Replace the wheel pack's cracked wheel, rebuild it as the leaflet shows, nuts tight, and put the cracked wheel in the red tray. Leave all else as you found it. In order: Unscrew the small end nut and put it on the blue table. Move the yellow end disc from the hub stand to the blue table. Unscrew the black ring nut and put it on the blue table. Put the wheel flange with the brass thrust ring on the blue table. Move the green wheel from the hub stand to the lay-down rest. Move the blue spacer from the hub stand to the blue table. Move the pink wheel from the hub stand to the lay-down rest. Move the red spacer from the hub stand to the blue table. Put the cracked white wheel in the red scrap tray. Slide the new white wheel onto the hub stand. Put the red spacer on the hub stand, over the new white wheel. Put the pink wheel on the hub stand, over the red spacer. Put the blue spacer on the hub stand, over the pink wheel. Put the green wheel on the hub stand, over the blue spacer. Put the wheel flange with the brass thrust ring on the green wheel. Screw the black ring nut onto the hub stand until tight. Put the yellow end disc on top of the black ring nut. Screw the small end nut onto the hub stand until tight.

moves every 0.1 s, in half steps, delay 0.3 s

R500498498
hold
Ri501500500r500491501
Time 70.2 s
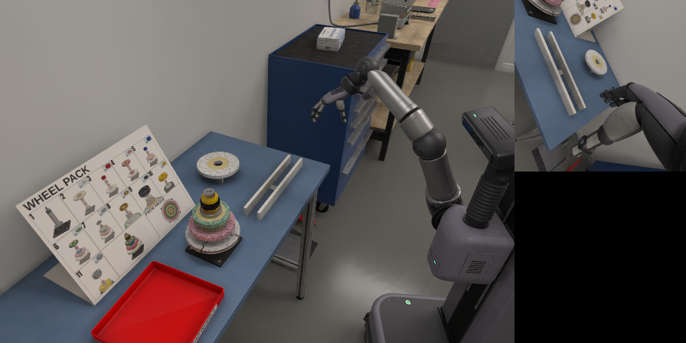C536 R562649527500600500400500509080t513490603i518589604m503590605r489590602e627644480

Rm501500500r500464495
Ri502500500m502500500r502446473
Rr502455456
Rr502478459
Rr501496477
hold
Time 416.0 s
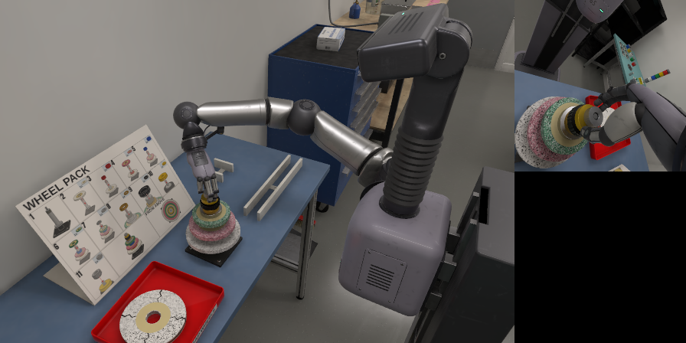C536 R470653435500600500547500412037t513514604i519565605m505564605r492534555e530612458

hold
Rt500507500i500493500m500492500
Rt500511500i500489500m500488500
R500498498500502500500t500511500i500489500m500489500
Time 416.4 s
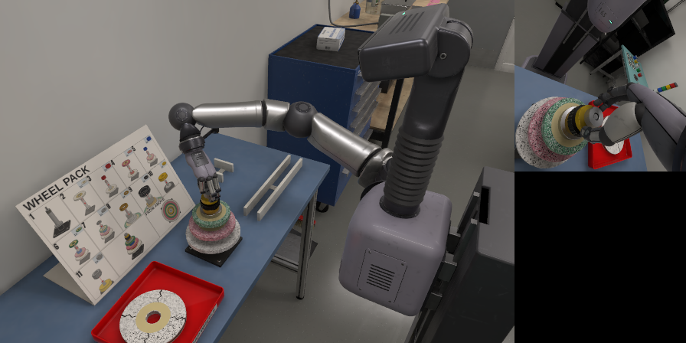C536 R470653435500600500550500414037t513514604i519565605m505564605r492534555e529612457

R500498498500504500500t500502500i500501500m500499499
R500498498500506500500t501512497i499498499m500496497r500500498
R500500498502510500500t502522492i499492497m499491495
R500498498502518500500t502523492i499490497m499490496r500500497
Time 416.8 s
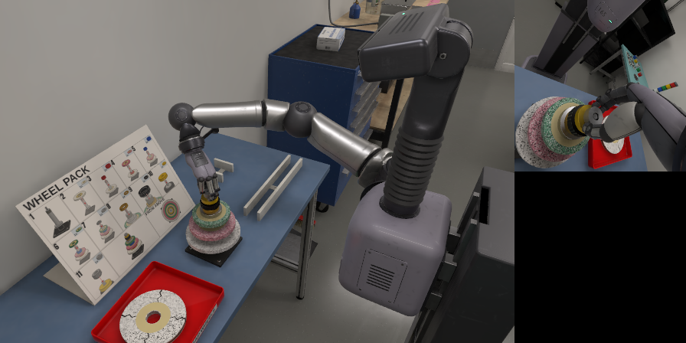C536 R470652435500600500549500413024t513520605i520557606m505557606r492534555e529612457

R502498496500526500500t502520493i499489497m500489496
R502496496500532500500t502521493i498488497m500488496r500500498
R502498496500534500500t504524491i498487496m500486495r500500498
R500498496500536500500t505527489i498487496m499485494r500500498
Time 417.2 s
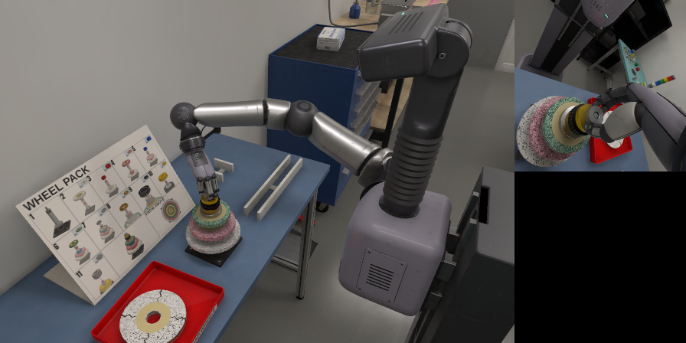C536 R470653436500600501540501409022t512523604i520558605m505557605r492534553e531612459

R500498496500536500500t507527489r500500498
R500498496500536500500r500500498
R500498496500534502500t509527489r500500498
R502496496500528500500
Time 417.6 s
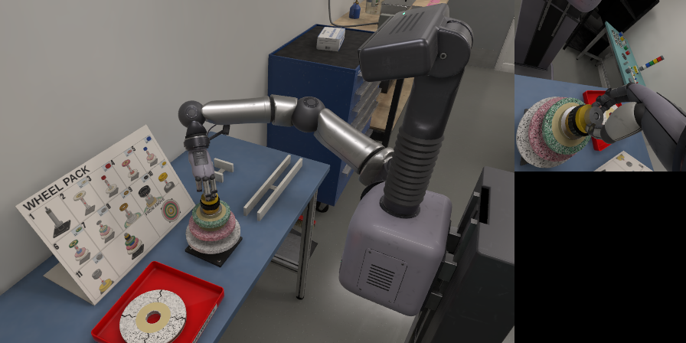C536 R470653436501600501520501402021t509523604i520556605m505557605r492534550e535611463

R504496498500520500500t510527489i497486496m500488495r500501499
R504496498500514500500
R504498496500512500500
R502498496500512500500t513527489r500501499e509504507
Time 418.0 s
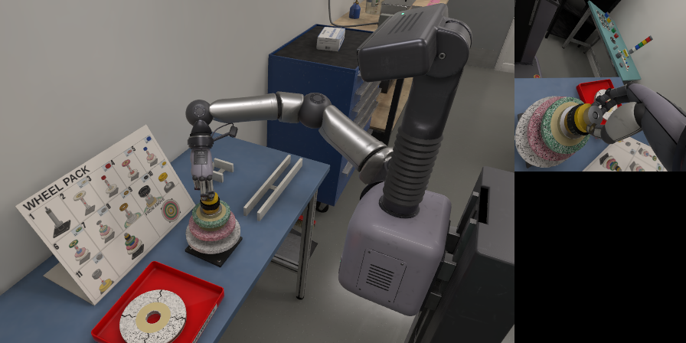C536 R470653435501600500502500400020t508523603i521556605m504555604r492534548e539610466

R502498498500512500500
R502498498502512500500
R504498496502512500500t515527489i497486495r499501499
R504498498500512500500
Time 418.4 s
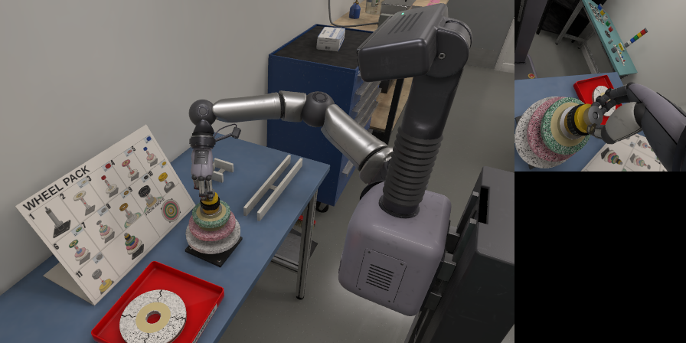C536 R470653435501600500495500400020t507523603i521556605m504555604r492535547e541610467

R502498498500498500500
Rt516528488i497485495
hold
Rt514528488m500492497
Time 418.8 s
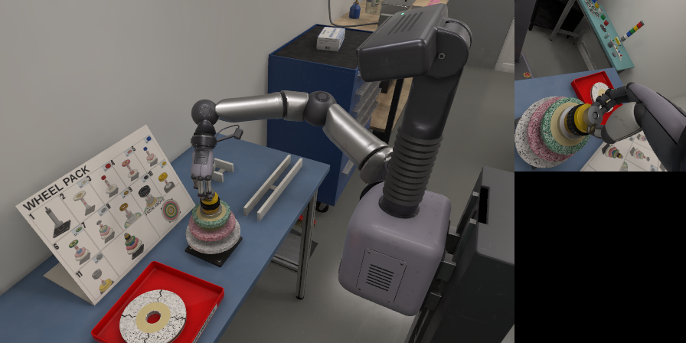C536 R470653435501600500490500401019t508523604i520557605m504554604r491536547e542609468

hold
R504496498500500500500
hold
hold
Ri498482494m501495498
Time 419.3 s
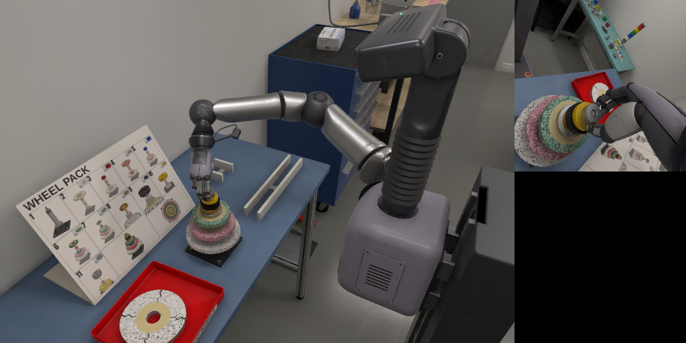C536 R469653436500600500492500400018t511524604i519557605m504551604r491536547e541610467

Rt510523491i498485495m500496498
Rt505510497i499493498m500498499
Rt500499500i500501500m499500500
Rt500498500i500502500m500502500
Rt501497500i500503500m500503500
R506498497t501497500i500504500m500504500
